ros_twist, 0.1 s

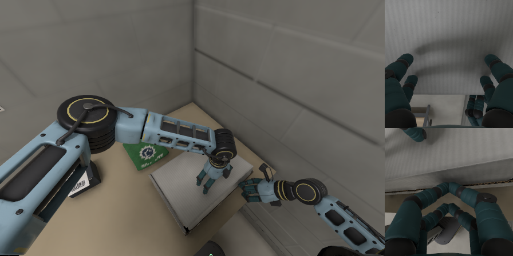R 325 -217 75, 31 58 -76, 53 -76 -37, 0, tips 18 -4 130, 19 5 130, -19 4 131, -19 -5 130. L 358 -99 124, 1 0 -100, 57 -82 0, 100, tips 19 58 131, 19 -58 131, -19 -58 131, -19 58 131. Base. Head -3 49. Camera 130 -6 677, 66 -3 -75, -5 -100 0

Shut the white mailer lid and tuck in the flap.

right_twist: {linear: {x: -0.006, y: -0.005, z: 0.002}, angular: {x: 0.00, y: 0.00, z: 0.00}}
right_gripper: {position: 0.000}
right_thumb: {thumb_x: 0.000, thumb_y: 0.000, thumb_z: 0.000}
right_index: {index_x: 0.000, index_y: 0.000, index_z: 0.000}
right_middle: {middle_x: 0.000, middle_y: 0.000, middle_z: 0.000}
right_ring: {ring_x: 0.000, ring_y: 0.000, ring_z: 0.000}
left_twist: {linear: {x: -0.025, y: -0.014, z: -0.029}, angular: {x: 0.00, y: 0.00, z: 0.00}}
left_gripper: {position: 0.100}
left_thumb: {thumb_x: 0.000, thumb_y: 0.000, thumb_z: 0.000}
left_index: {index_x: 0.000, index_y: 0.000, index_z: 0.000}
left_middle: {middle_x: 0.000, middle_y: 0.000, middle_z: 0.000}
left_ring: {ring_x: 0.000, ring_y: 0.000, ring_z: 0.000}
cmd_vel: {linear: {x: 0.000, y: 0.000}, angular: {z: 0.00}}
head: {pan: 0.00, tilt: 0.00}
